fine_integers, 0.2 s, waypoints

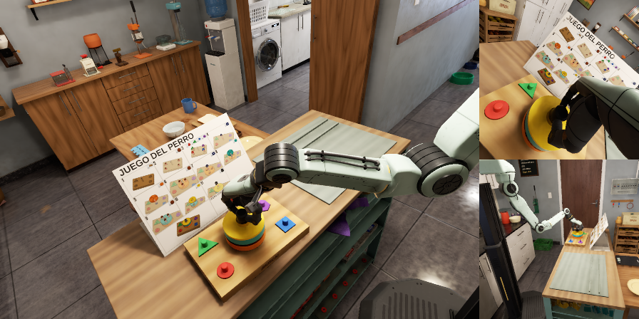R 667 238 1012, 0 1 -100, 97 -26 0, 14, tips 23 33 129, 23 79 130, 8 54 76, -13 52 68. Base. Camera 388 665 1590, 42 -69 -59, -89 -43 -13
66667,23809,101194,-24889,-19066,-126,1445,2287,3273,12853,2323,7861,12997,814,5393,7566,-1346,5150,6784,0,0,0

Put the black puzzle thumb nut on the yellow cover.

66656,23880,101092,-27664,-14916,37,0,2228,3751,12647,2418,7074,12725,816,5310,7621,-1342,5066,6833,0,6,0
